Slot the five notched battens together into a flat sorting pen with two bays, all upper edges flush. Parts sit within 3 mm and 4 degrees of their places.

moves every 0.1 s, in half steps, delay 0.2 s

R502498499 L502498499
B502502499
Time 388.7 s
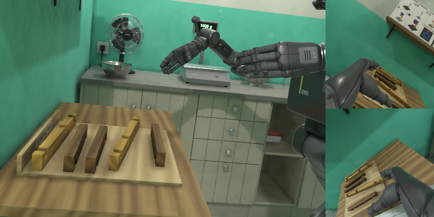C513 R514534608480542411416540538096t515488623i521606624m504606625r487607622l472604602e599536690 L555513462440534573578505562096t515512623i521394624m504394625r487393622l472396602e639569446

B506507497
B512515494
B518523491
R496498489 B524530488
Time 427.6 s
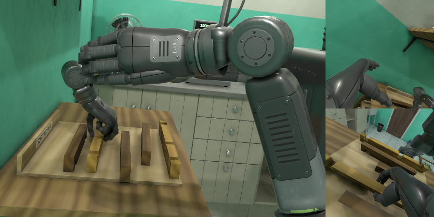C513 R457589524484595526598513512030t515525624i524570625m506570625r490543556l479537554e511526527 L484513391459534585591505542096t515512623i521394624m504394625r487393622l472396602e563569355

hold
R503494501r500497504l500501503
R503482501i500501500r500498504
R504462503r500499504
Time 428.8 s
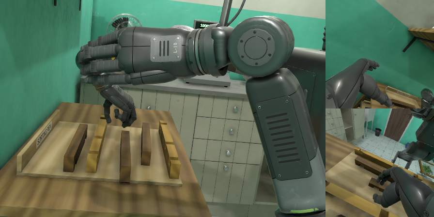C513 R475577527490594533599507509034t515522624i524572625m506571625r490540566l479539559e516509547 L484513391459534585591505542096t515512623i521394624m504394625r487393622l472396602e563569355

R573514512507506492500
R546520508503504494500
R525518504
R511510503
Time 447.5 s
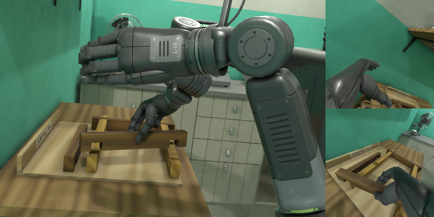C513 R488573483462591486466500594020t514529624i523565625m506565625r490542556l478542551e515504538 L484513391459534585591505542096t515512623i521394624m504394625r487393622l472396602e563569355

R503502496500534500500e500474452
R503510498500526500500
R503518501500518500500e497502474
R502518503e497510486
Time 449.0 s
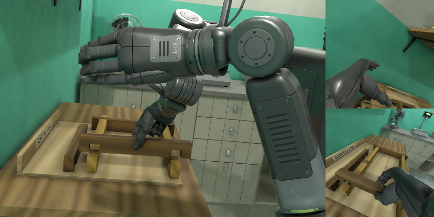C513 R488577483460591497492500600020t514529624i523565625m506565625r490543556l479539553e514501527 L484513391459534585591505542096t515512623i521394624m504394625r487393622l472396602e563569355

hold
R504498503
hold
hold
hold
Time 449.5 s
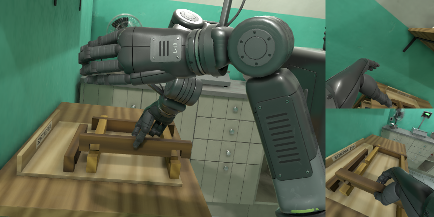C513 R489577483460591497493500600020t514529624i523565625m506565625r490543556l480538554e514501527 L484513391459534585591505542096t515512623i521394624m504394625r487393622l472396602e563569355

R499502503501500502500
R499508503502500503500
R499524503
R501534502
R501532502
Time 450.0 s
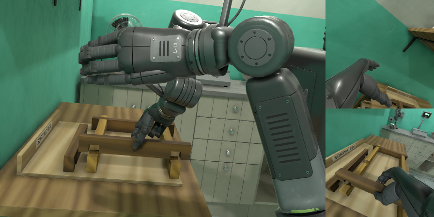C513 R488578483459591498493499600020t514529624i523565625m506565625r490543556l480538554e514501526 L484513391459534585591505542096t515512623i521394624m504394625r487393622l472396602e563569355

R503520501
R502512503
R502512503
R502516503
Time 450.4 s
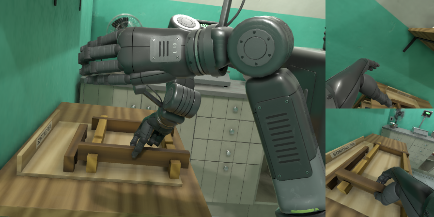C513 R488584483458591498493499600020t514529624i523565625m506565625r490543556l480538554e513505525 L484513391459534585591505542096t515512623i521394624m504394625r487393622l472396602e563569355

R503518501
R503516501
R501514502
R501508502
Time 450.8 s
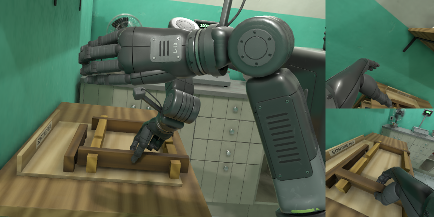C513 R488588483458591498493499600020t514529624i523564625m506564625r490543556l480538554e512508524 L484513391459534585591505542096t515512623i521394624m504394625r487393622l472396602e563569355

hold
R504500503
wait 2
R501500502
hold
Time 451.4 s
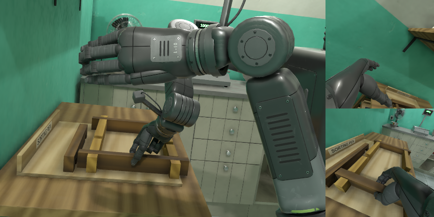C513 R488589483458591498493499600020t514529624i523564625m506564625r490543556l480538554e512509524 L484513391459534585591505542096t515512623i521394624m504394625r487393622l472396602e563569355

R501502502t501514496i499493498m500493497l500500501
Rt501500500i500499500m500499500l500500501
Rt500499500i500501500m500501500l501500500
Rt500499500i500502500m500502500l501500500
Rt500499500i500502500m500502500
Rt500498500i500503500m500503500
Rt500496500i500504500m500504500
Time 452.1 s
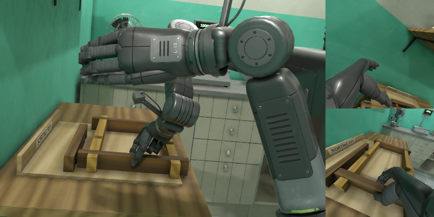C513 R488590483458591498493499600024t515527624i523566625m506566625r490543556l480538554e512509524 L484514391459534585591505542096t515512623i521394624m504394625r487393622l472396602e563569355

Ri500502500m500503500r500499501l500500501
Rt500498500i500501500r500500503l500500502
Rr500499504l499501504
R501496502
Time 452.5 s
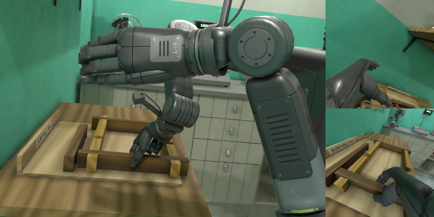C513 R488590483458591498493499600032t515523624i523570625m506570625r490542557l480538554e512509524 L484513391459534585591505542096t515512623i521394624m504394625r487393622l472396602e563569355

R501492502r500497504l500501503
R503480501m501500500r500498504
R503462501l500500502
R497446504500494500500r500500502l500500501
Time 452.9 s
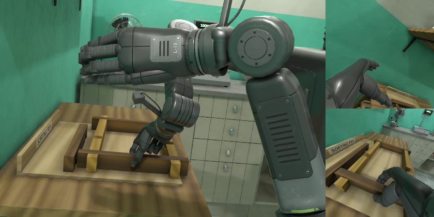C513 R488589483458591498493499600032t515523624i523570625m506570625r491540562l479539558e512508524 L484513391459534585591505542096t515512623i521394624m504394625r487393622l472396602e563569355

R488438511500486500500r500500502
R478448517500476500500
R469470522500466500500
R464490525500462500500
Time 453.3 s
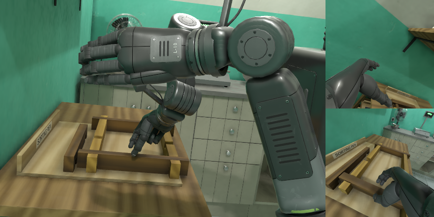C513 R487579483459591496487499599032t515523624i523570625m507570625r491540565l479539560e514501529 L484513391459534585591505542096t515512623i521394624m504394625r487393622l472396602e563569355

R462496526500460500500
R461496524500458500500
R461498524500458500500
R462498526500458500500
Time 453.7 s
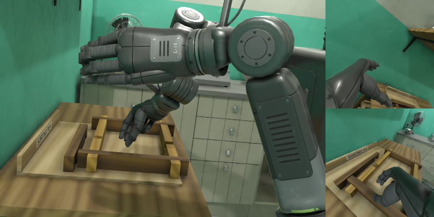C513 R480577487461591487466499594032t515523624i523570625m507570625r491540565l479539560e516499537 L484513391459534585591505542096t515512623i521394624m504394625r487393622l472396602e563569355

R460498527498460501500
R462498526498460501500
R461498524498460501500
R461496524500458500500
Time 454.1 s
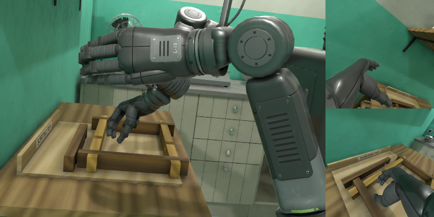C513 R472577491467591476439499579032t515523624i523570625m507570625r491540566l479539560e521498551 L484513391459534585591505542096t515512623i521394624m504394625r487393622l472396602e563569355

R458496524500458500500e525520561
R459498525500460500500e524524555
R461500524500460500500e524530555
R461498524500460500500e522530547
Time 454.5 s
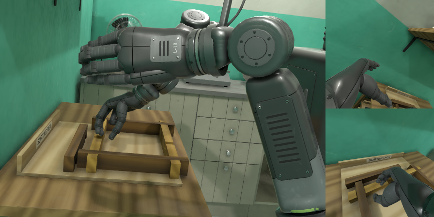C513 R464577495476591468419499559032t515523624i523570625m507570625r491540566l479539560e525501562 L484513391459534585591505542096t515512623i521394624m504394625r487393622l472396602e563569355

R460496523500458500500e520526539
R461498524500458500500e515516526
R460498523498460501500e514508520
R460496523498460501500e507510512
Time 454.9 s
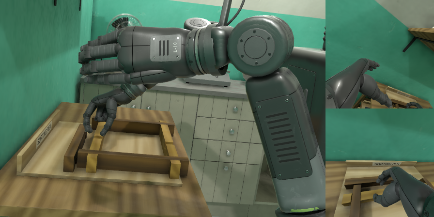C513 R456577499486592463406500535032t515523624i523570625m507570625r491540566l479539560e529505570 L484513391459534585591505542096t515512623i521394624m504394625r487393622l472396602e563569355

R460498523500458500500e502516508
R462498522500460500500
R467504519501466502500
R476510514501474502500
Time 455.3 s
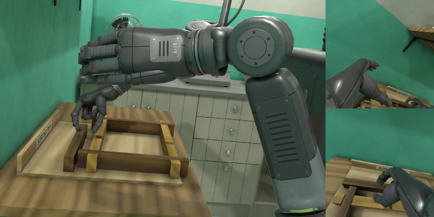C513 R449577503497591460400501509032t515523624i523570625m507570625r491540566l479539560e530508571 L484513391459534585591505542096t515512623i521394624m504394625r487393622l472396602e563569355

R484516509501482502500
R492518507500490500500
hold
hold
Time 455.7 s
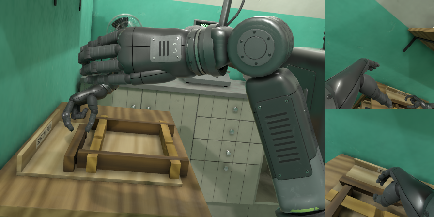C513 R444580506503591460400500493032t515523624i523570625m507570625r491540566l479539560e528512571 L484513391459534585591505542096t515512623i521394624m504394625r487393622l472396602e563569355

R502498499
hold
R502502499
R503516501500498500500
R503534501
